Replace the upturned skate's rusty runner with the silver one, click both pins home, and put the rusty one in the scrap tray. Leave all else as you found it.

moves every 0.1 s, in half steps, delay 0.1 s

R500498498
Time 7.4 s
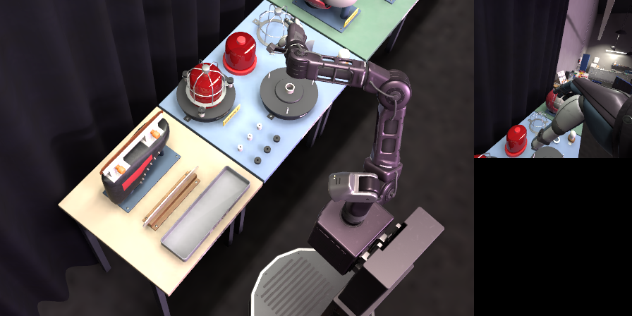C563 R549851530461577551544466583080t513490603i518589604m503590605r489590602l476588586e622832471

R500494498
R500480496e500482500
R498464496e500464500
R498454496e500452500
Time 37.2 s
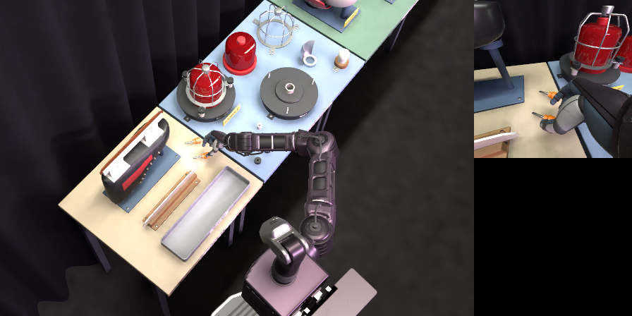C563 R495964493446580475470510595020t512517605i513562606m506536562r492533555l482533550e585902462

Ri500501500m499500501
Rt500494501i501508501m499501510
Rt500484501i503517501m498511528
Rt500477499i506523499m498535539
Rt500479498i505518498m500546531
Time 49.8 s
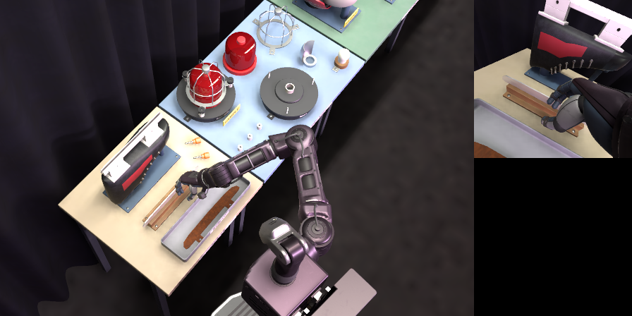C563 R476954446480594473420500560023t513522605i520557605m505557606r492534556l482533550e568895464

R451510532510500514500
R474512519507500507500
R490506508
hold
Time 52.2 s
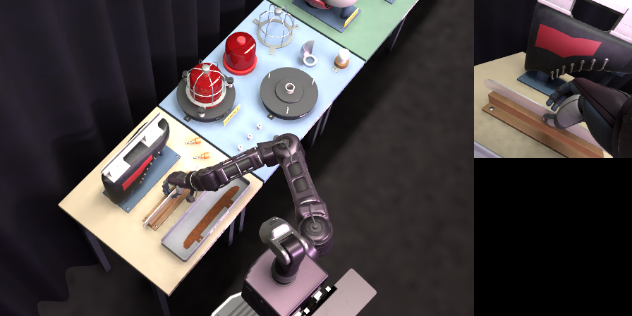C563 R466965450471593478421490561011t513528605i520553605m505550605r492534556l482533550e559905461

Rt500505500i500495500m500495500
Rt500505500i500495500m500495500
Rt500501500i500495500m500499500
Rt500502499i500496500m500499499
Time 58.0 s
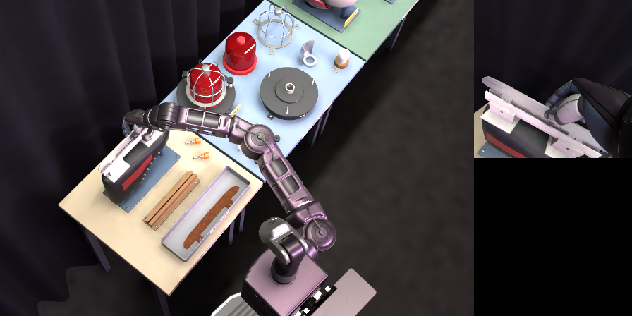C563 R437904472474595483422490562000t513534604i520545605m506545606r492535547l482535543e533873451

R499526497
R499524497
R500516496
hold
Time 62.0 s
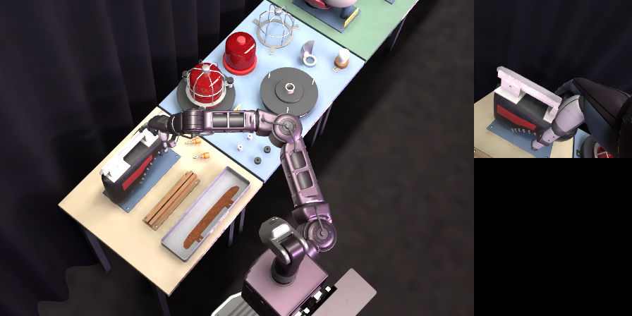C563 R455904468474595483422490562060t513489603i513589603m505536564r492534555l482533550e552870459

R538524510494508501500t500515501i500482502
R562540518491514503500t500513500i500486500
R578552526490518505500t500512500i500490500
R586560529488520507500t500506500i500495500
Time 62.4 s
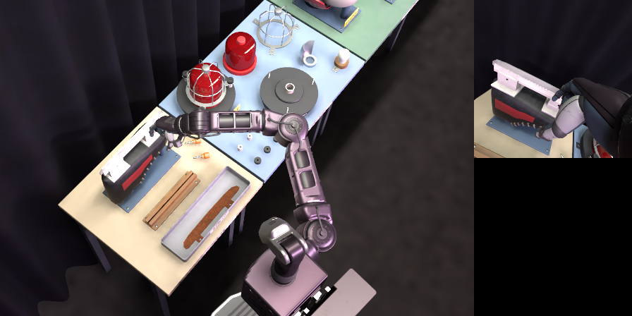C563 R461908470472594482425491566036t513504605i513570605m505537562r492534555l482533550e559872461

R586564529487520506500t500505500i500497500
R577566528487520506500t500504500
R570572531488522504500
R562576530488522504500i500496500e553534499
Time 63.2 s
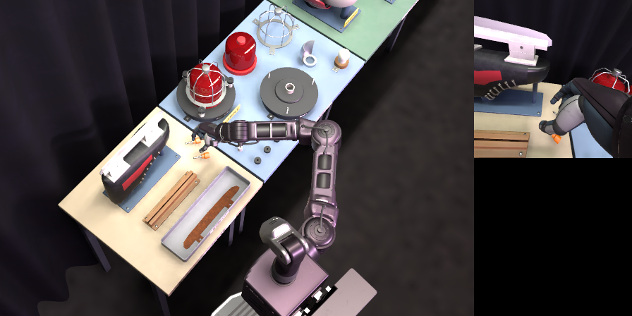C563 R489936483458587475448499585023t513514604i513563605m505536562r492534555l482533550e586887463

R541588533488522504500
R541586533488522504500
R539584532487522506500
R535574527490518505500
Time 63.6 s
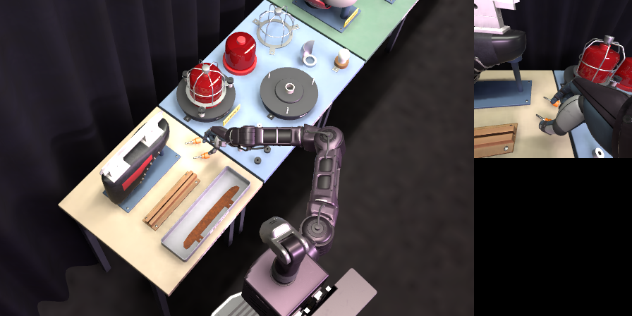C563 R497954490452584474460506592023t513514604i513564605m505536562r492534555l482533550e590896462

R528558520492514505500
R517534511496508502500
hold
R500500500
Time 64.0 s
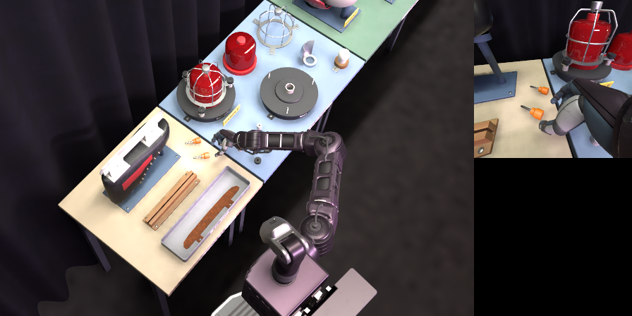C563 R503966495447580474470510595023t513514604i513564605m505536562r492534555l482533550e591901461

hold
hold
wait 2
R483508494500504500500
R468520491500508500500
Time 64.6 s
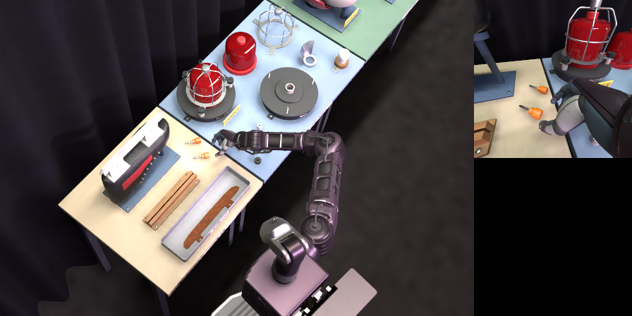C563 R503966495447581474470510595023t513514604i513564605m505536562r492534555l482533550e591901461

R463530491500508500500
R471532493500506500500
R482532495
R492528495
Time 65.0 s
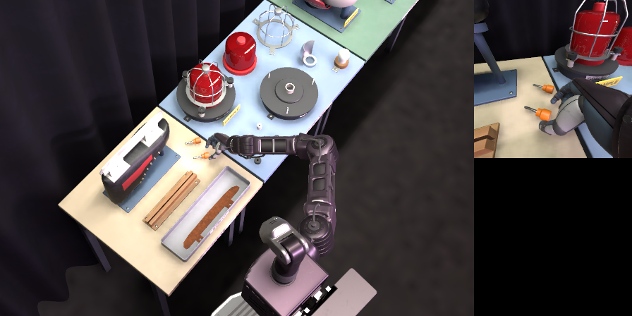C563 R497972494446581476474511596023t513514604i513564605m505536562r492534555l482533550e585906461

R498518496
hold
hold
hold
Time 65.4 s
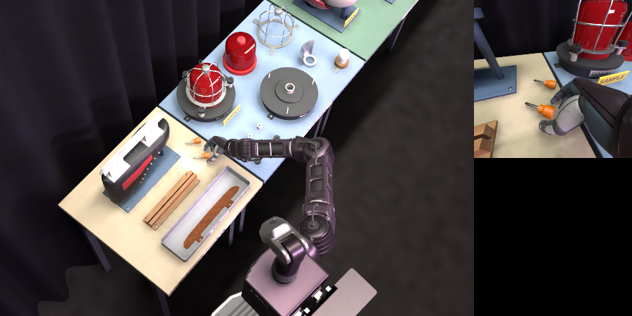C563 R496976494445580477474511596023t513514604i513564605m505536562r492534555l482533550e583909461

Rt500505500i500495500
hold
R498498499t500505500i500495500
Rt500504500i500495500
Rt499504500i499495500
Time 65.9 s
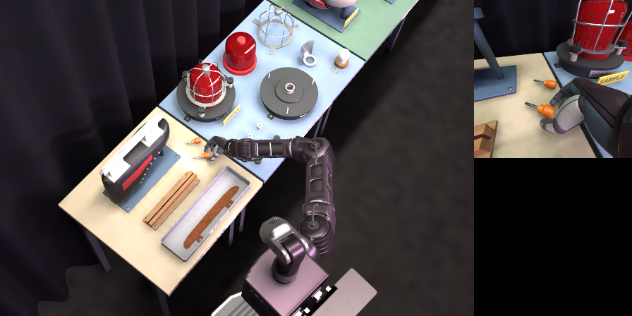C563 R496976494445580477475511596017t513519605i513560605m505536562r492534555l482533550e583909461

Rt499504500i499495500
Rt499504500i500495500
Rt500505500i501494500
Rt501504499i501494499
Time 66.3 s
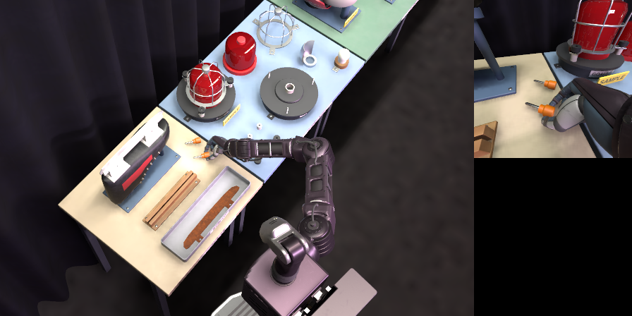C563 R496976494445580477475511596010t512523605i512555606m505536562r492534555l482533550e583909461

Rt501514496i502486495m500500498r499500498l500500498
Rt503523491i504478490m500500497
Rt503525490i505477489r500500497l501500498
Rt503526490i505476489m500500497l501501498
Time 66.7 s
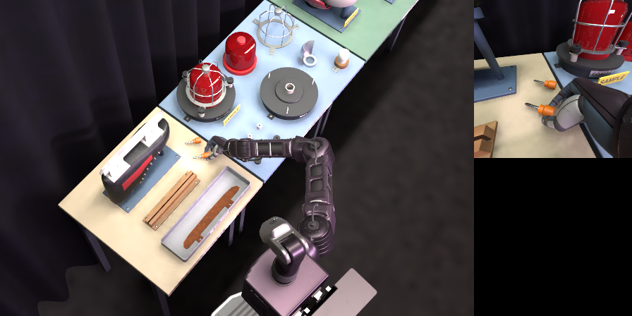C563 R496976494445580477475511596008t513524604i513552605m505537561r491534554l482533549e583909461

Rr500500498
R501486498m500500497r500500498l500500498
R499462497r500500498l500500498e511474505
R497442493494506501500e512464508
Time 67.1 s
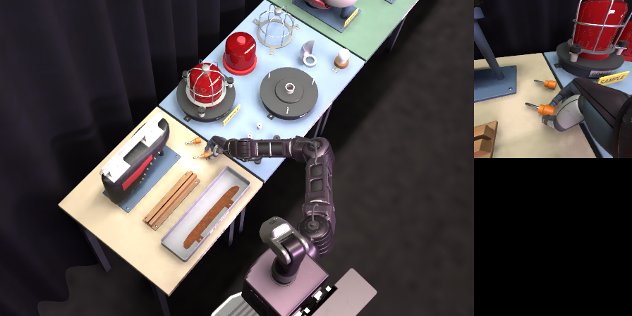C563 R496976494445580477475511596007t513524604i513552605m505537558r492534552l483534547e583909461

R491432485485514505500m500500498r500500498l500500498e509460508
R486434477475520505500e506468506
R481440474471522505500
R480446473468524506500m500500498r500501499l500501499
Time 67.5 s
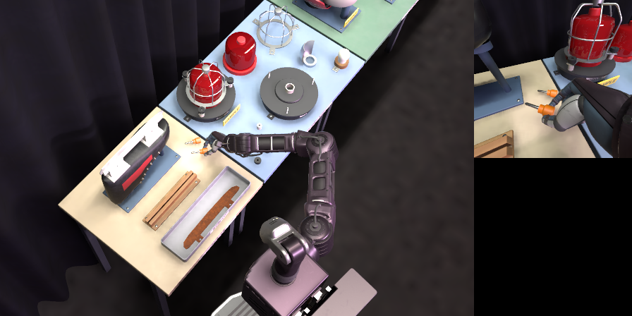C563 R494963492442577474482519597007t513524604i513552605m505537555r492534549l482533544e585902462

R478448472468524506500
R481448471468526506500
R480448473470526507500m500501499r499501499l500501499
R481448471469526508500
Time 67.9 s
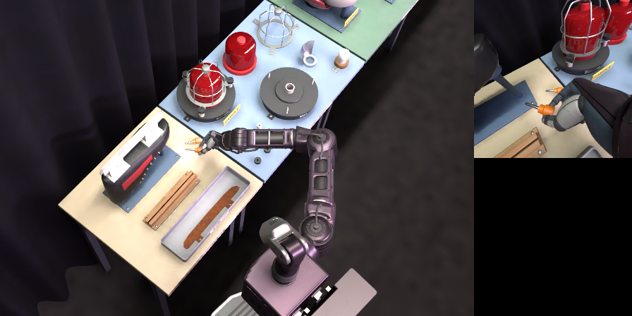C563 R490952486434568469497539592007t513524604i513552605m505537553r492534548l482534543e584898463

R480448473467524507500
R481448471468524506500
R481450471468524506500
R481448471470526507500
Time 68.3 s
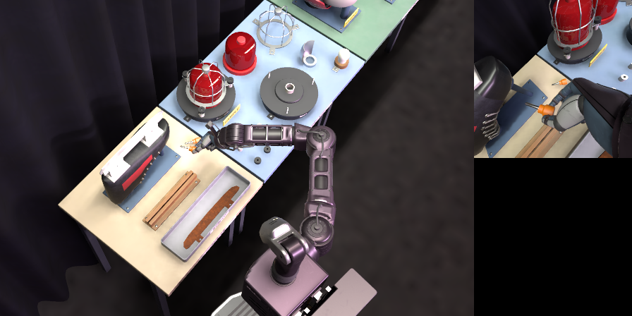C563 R486942481425558467510559580008t513524604i513552605m505538553r491535547l482535543e582895464

R479448470467526507500
R479448470467526507500
R478450472468524506500
R470450473470524507500
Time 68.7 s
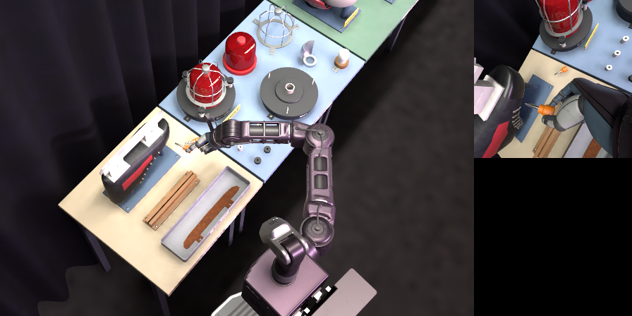C563 R482931476417547470520576562008t513524604i513552605m505538553r491535547l482535543e580893464

R455450478470526507500
R443458489472522506500
R432468502475518505500
R440480512483512504500
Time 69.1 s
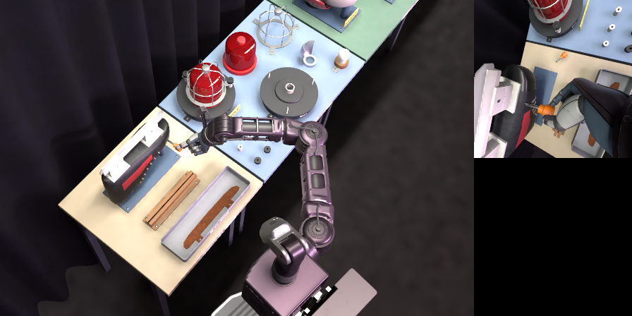C563 R473922472411537475525588541008t513524604i513552605m505538553r491535547l482535543e573890464

R458490513e459490497
R479496510
R492498505
hold
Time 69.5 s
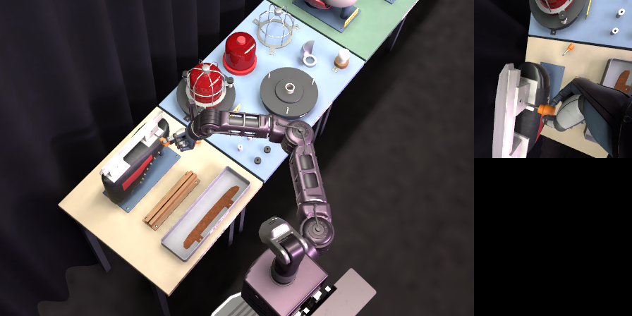C563 R464919475409534477526591533008t513524604i513552605m505538553r491535547l482535543e564889464

hold
hold
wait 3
R498494503502500501500
R497492508
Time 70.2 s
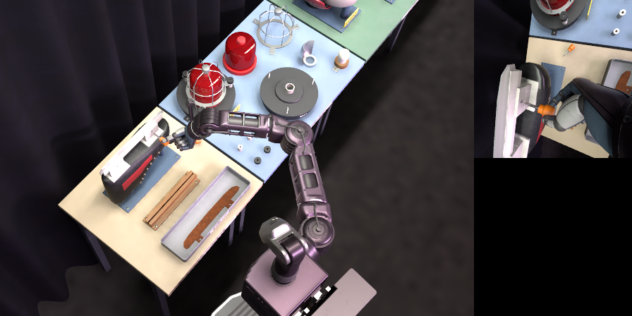C563 R464919475409534478526591533008t513524604i513552605m505538553r491535547l482535543e563889464

R494494506502500501500
R492500502502500501500
R491504499
R494504498
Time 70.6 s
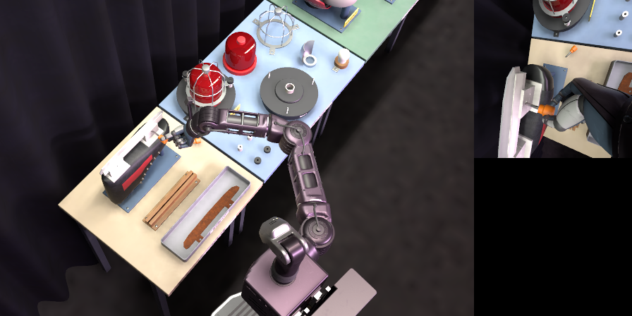C563 R463919477408534478525591534008t513524604i513552605m505538553r491535547l482535543e562889464

R494500501
R493498503
R493496503
hold
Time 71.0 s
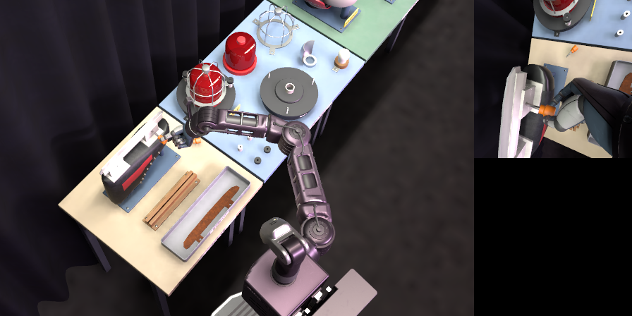C563 R462919477409534478525591534008t511525604i513552605m505538553r491535547l482535543e561889463

R494498501
hold
hold
R499498497
R504498493
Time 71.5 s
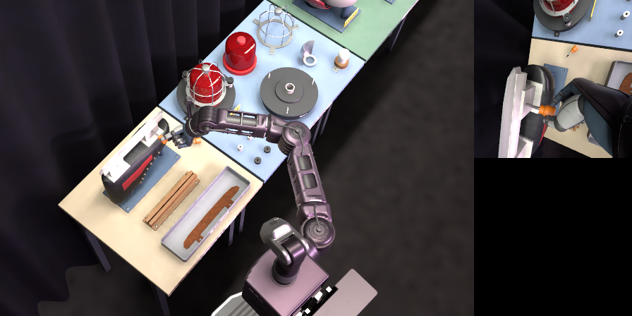C563 R462919477409534478525591534008t511525604i513553605m505538553r491535547l482535543e561889463

R509498489
R513500487
hold
R504498493
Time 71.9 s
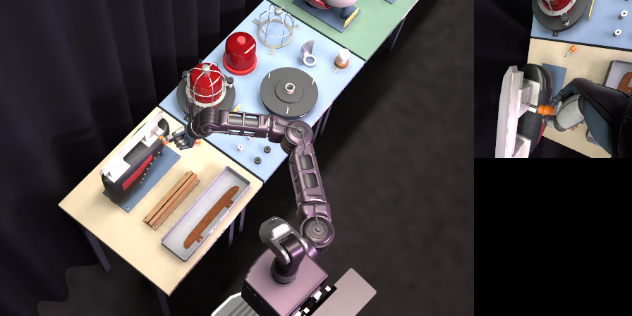C563 R464919476408534478525591534008t513524604i513552605m505538553r491535547l482535543e563889464

hold
hold
hold
R498494503498502499500
R496490507
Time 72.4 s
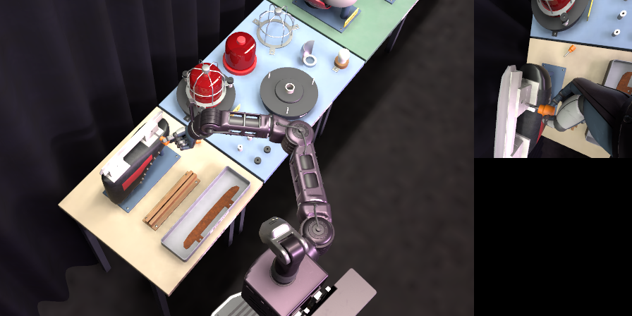C563 R464919476408534478525591534008t513524604i513552605m505538553r491535547l482535543e564889464

R493494507499502497500
R492500502
R491504499
R494502498
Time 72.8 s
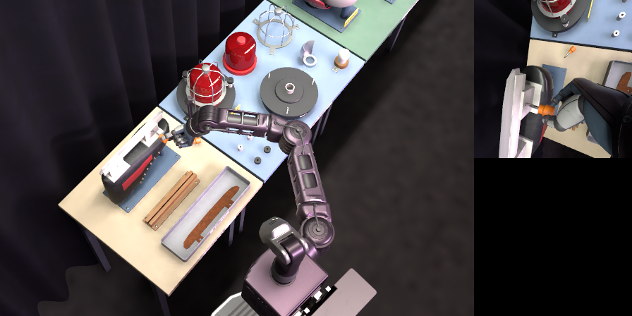C563 R463918477409535479527590533008t513524604i513552605m505538553r491535547l482535543e562888464

R494500501
R493498503
R493498503t505526490r500501499
hold
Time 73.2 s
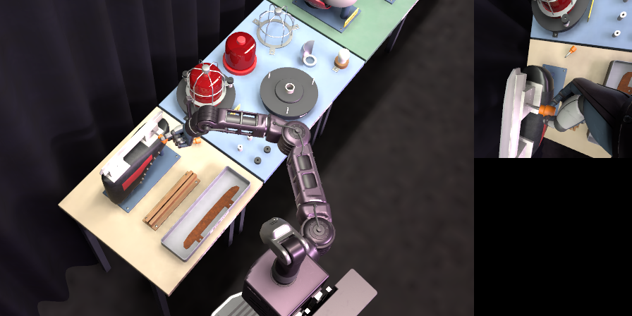C563 R463919478409535479527590533008t511525604i513552605m505538553r491535547l482535543e561889463

hold
R499498497
R504498493
R509498489
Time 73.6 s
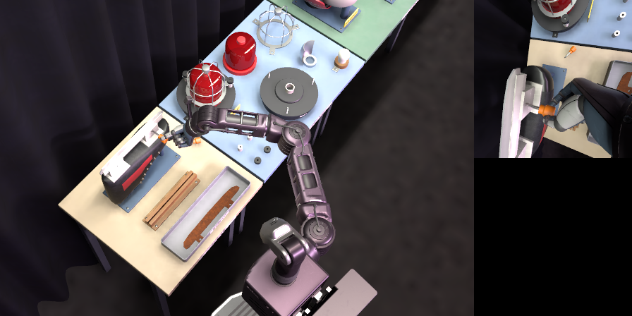C563 R463918477409535479527590533008t512524604i513552605m505538553r491536547l482535542e561889463

R512500489
R509498489
hold
R500498496
